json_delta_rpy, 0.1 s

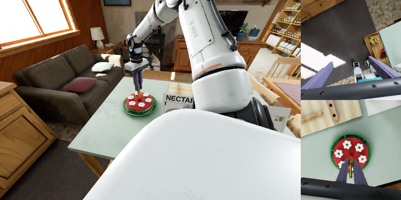R 442 -550 140, 1 0 -100, 18 98 0, 17. L 463 177 409, 0 0 -100, 0 -100 0, 128. Base. Head -62 40. Camera 109 -75 526, 36 -68 -64, -88 -47 0

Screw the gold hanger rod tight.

{"right": {"position": {"x": -0.8, "y": -0.3, "z": 0.0}, "rotation": {"roll": 0.0, "pitch": 0.0, "yaw": -0.4}, "grip": 0.22}}
